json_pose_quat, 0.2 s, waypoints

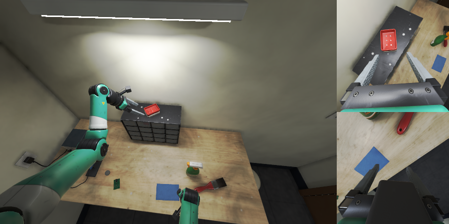R 335 23 102, 0 0 -100, 0 -100 0, 80. L 405 519 400, 56 -10 -82, -17 -99 0, 80. Base. Camera 248 58 943, 40 48 -78, 77 -64 0
{"right": {"position": [0.335, 0.023, 0.102], "rotation": [0.000, 1.000, 0.000, -0.001], "gripper": 0.080}, "left": {"position": [0.405, 0.519, 0.400], "rotation": [0.025, 0.951, -0.082, 0.296], "gripper": 0.080}, "base": [0.000, 0.000, 0.000]}

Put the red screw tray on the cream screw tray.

{"right": {"position": [0.335, 0.024, 0.102], "rotation": [0.000, 1.000, 0.000, 0.000]}, "left": {"position": [0.403, 0.519, 0.400], "rotation": [0.028, 0.952, -0.083, 0.295]}}
